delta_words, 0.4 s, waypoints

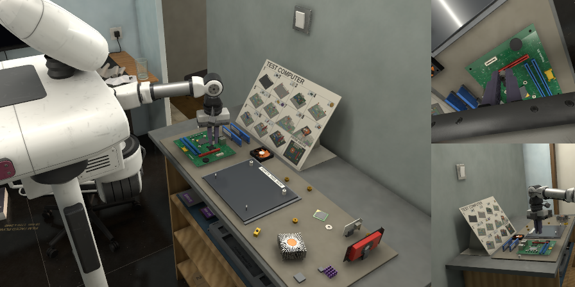R -13 744 1154, -1 100 1, -98 0 -20, 10. Base. Camera 827, 0 55 84, 100 0 0

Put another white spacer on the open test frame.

R right 8 down 5 near 104 cw 8 close 3 B500500500
